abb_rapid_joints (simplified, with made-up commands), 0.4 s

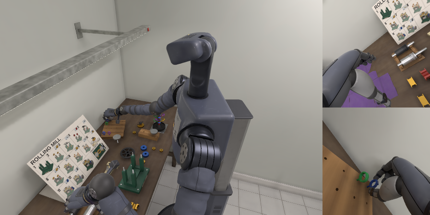R joints 27 32 7 35 69 -14 -69, 621 -613 47, 33 -36 -88, 93 -3 36, 9, tips 15 30 125, 15 65 126, 6 43 74, -10 41 66, -21 39 59. L joints 15 42 -10 131 43 -91 19, 455 239 289, 0 0 -100, -95 30 0, 96, tips 15 12 123, 21 -106 124, 4 -106 125, -13 -107 122, -28 -104 102. Torso joints 844. Base. Camera 190 622 981, -1 -84 -55, -100 0 1
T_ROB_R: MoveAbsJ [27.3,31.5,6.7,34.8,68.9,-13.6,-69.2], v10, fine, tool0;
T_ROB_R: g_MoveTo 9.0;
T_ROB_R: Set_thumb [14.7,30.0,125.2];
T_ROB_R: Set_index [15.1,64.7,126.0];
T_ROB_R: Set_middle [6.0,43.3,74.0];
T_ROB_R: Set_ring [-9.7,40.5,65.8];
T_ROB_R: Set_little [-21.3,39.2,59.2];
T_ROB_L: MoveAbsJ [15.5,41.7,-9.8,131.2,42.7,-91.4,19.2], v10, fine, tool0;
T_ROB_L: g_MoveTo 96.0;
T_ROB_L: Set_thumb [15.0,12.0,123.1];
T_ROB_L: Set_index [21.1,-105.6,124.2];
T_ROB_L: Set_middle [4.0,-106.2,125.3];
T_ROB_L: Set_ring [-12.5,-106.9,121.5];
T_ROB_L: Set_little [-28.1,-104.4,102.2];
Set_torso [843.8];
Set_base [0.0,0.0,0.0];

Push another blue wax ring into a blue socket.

T_ROB_R: MoveAbsJ [25.6,31.7,7.6,39.1,59.8,-15.1,-59.6], v50, fine, tool0;
T_ROB_R: g_MoveTo 0.0;
T_ROB_R: Set_thumb [15.7,40.4,123.1];
T_ROB_R: Set_index [16.1,55.0,123.6];
T_ROB_R: Set_middle [6.0,43.3,71.0];
T_ROB_R: Set_ring [-9.7,40.5,62.8];
T_ROB_R: Set_little [-20.3,39.3,55.8];
T_ROB_L: MoveAbsJ [15.4,41.7,-9.7,131.3,42.8,-91.4,19.2], v10, fine, tool0;
Set_base [-0.1,-0.1,0.0];
